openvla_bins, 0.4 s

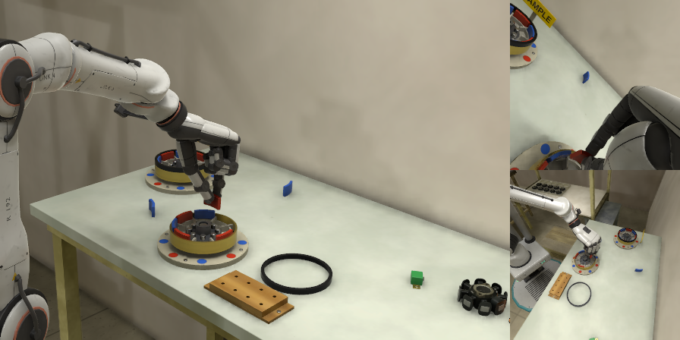R -89 47 1447, 15 95 28, 71 -31 64, 0, tips 22 56 176, 24 79 178, 9 64 90, -14 60 80, -31 59 72. Base. Camera 1544, 4 -93 -37

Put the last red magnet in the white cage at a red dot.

144 142 136 127 135 131 0 128 128 128 128 128 128 128 128 128 128 128 128 128 128 128 128 128 128
